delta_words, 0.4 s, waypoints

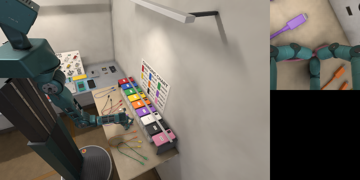R -16 1012 672, 46 87 17, 71 -24 -66, 10, tips 0 -15 136, 11 7 136, -11 6 135. Base. Camera 1016, 2 67 75, 100 -3 0

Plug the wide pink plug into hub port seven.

R left 1 up 3 near 1 tipaway 0 open 8t500498500i503501501m494503502 B500500500
